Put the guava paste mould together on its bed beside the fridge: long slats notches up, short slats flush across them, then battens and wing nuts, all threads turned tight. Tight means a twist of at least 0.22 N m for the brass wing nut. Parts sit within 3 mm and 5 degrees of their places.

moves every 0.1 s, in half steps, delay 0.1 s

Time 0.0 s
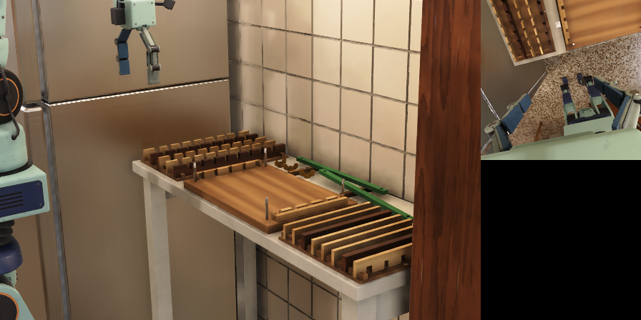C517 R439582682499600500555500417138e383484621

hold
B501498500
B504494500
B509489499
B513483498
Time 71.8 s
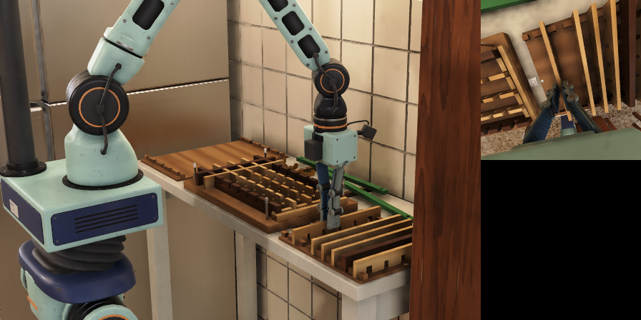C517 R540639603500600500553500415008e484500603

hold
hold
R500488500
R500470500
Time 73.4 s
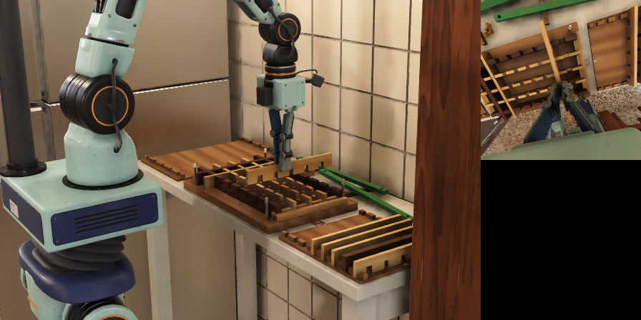C517 R516620643500600499553499415007e460490610

R446500586502498500500
R446498586
R448502583e486506534
R449510579e489510539
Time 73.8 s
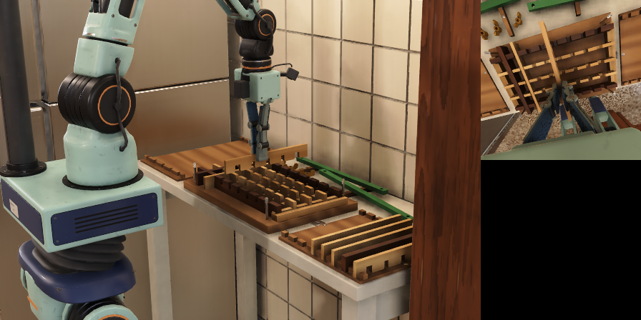C517 R504620661501600499553499416007e456490617

R461518563
R480530532
R496528509
R500514500
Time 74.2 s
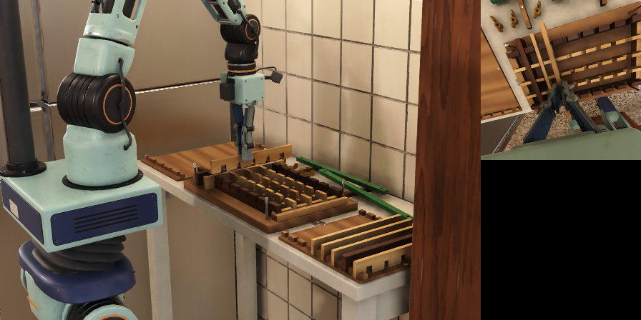C517 R499625670500600499554499416007e457493623

hold
hold
hold
R500508498
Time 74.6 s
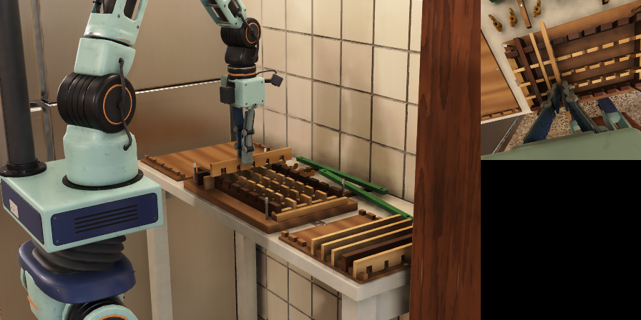C517 R499625670500600500554500416007e457493623

R501516496
R501520496
R500518498
R500518500
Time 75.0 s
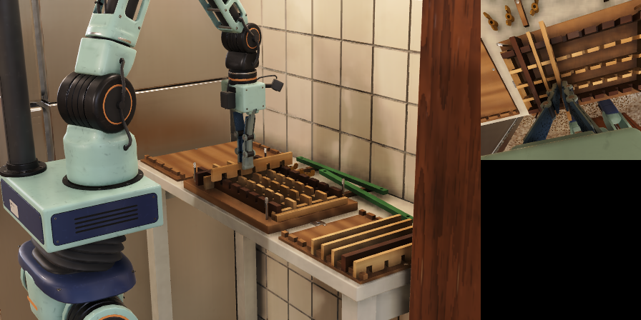C517 R499629669500600500554499416007e459494625

R500520500
R500520500
R500520500
R500520500
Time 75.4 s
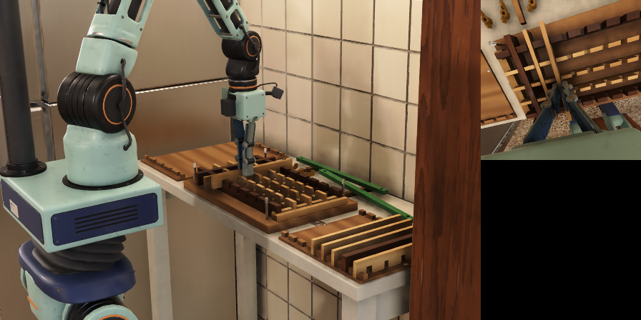C517 R499634669500600499554499416007e461496627

R500518500
R500512500
hold
hold
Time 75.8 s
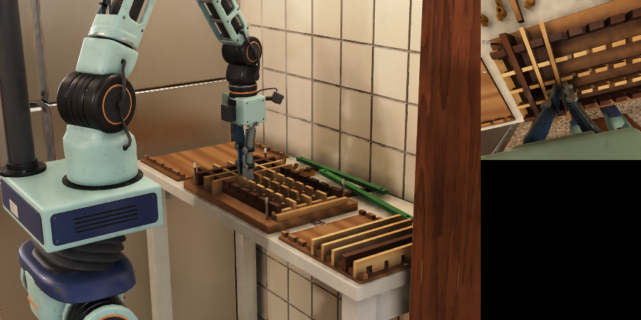C517 R499635669500600500554499416007e462497628

R500506500500500500510
R500506500500500500509
hold
hold
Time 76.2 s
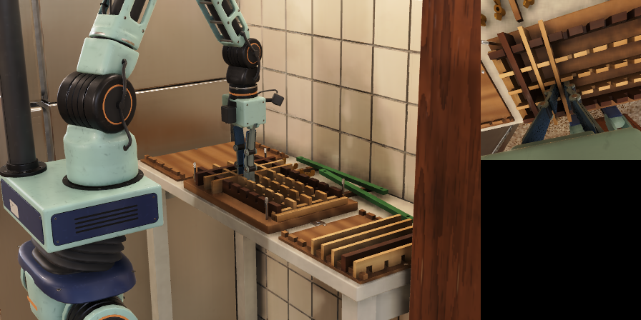C517 R499636669500600499554499416016e462497629

R500488500
R502472498
R512456482
R529450453
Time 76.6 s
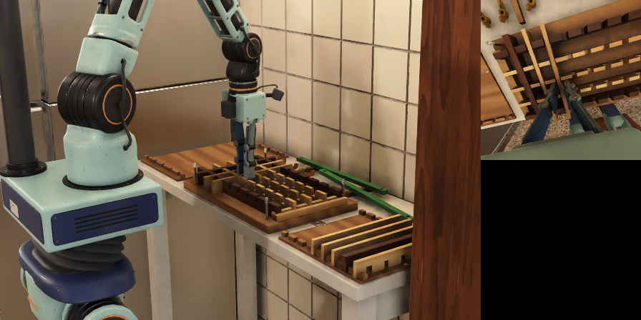C517 R500631668501600500554499416016e460495625

R543456430
R551470419
R554484418
R554492414
